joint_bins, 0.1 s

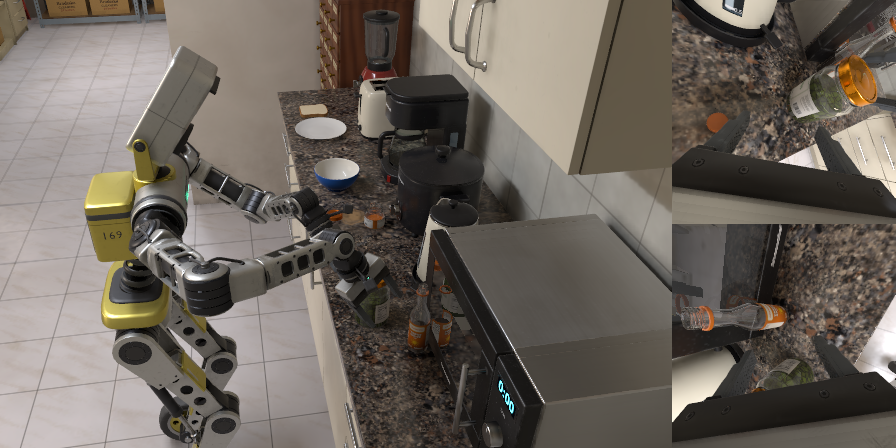R joints 125 65 -125 100 -97 61 99, 535 -365 116, 51 -5 -86, -77 -48 -42, 81. L joints 52 -6 -51 89 -149 77 44, 496 -168 74, 46 -57 -68, -45 -81 37, 90. Torso joints 403. Camera 252 -1388 1042, 14 82 -55, 99 -17 0

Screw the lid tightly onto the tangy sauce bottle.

120 138 133 134 111 116 110 188 139 126 126 118 138 139 148 198 128
